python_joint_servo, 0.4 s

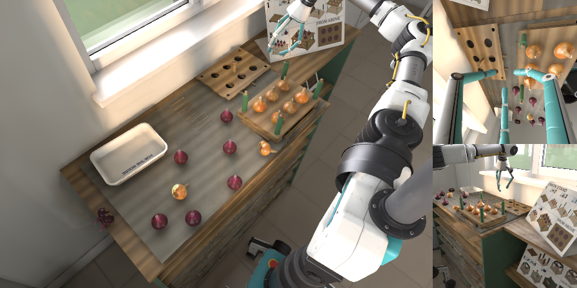R joints 94 91 -86 71 -72 84 25, 484 -615 221, 30 26 -92, -69 72 -3, 49, tips 0 -31 199, 27 16 200, -26 15 200. Torso joints 365. Base. Camera 136 308 969, 32 -46 -83, -83 -56 -1
arm.servo_j([1.640, 1.585, -1.506, 1.232, -1.260, 1.465, 0.444])
arm.gripper.move(0.049)
arm.move_thumb(0.000, -0.031, 0.199)
arm.move_index(0.027, 0.016, 0.200)
arm.move_middle(-0.026, 0.015, 0.200)
torso.move(0.365)
base.move(0.000, 0.000, 0.000)

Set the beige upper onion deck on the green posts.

arm.servo_j([1.672, 1.165, -1.490, 0.859, -1.551, 1.596, 0.460])
arm.gripper.move(0.048)
arm.move_middle(-0.026, 0.015, 0.199)
